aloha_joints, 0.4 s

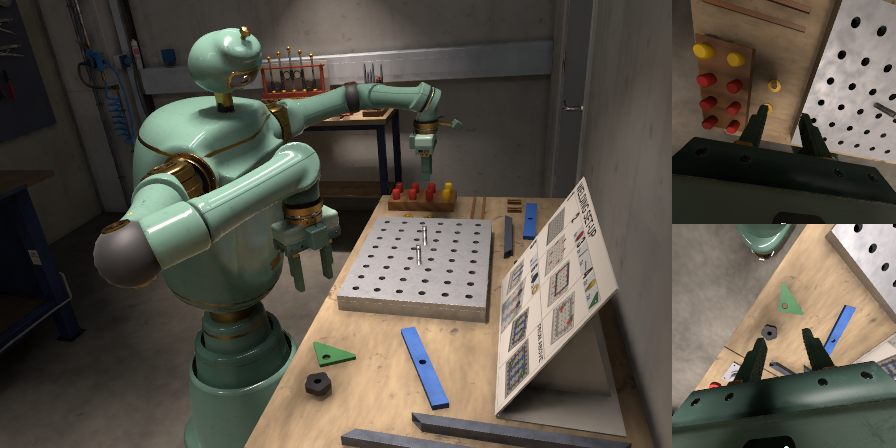R joints 114 72 -90 132 -119 118 -121, 377 -292 195, 1 1 -100, 61 79 1, 50. L joints 104 65 -89 102 130 -114 76, 494 357 155, 0 -1 -100, 1 -100 1, 44. Torso joints 259. Base. Camera 695 -1043 674, -30 86 -42, 95 28 -10
[1.809, 1.129, -1.548, 1.785, 2.268, -1.993, 1.322, 0.40, 1.984, 1.252, -1.563, 2.303, -2.075, 2.062, -2.113, 0.45, 0.259, 0.000, 0.000, 0.000]

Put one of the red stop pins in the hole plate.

[1.667, 1.252, -1.507, 1.631, 2.140, -1.878, 0.988, 0.40, 1.917, 1.487, -1.570, 2.307, -2.157, 2.053, -1.831, 0.45, 0.259, 0.000, 0.000, 0.000]
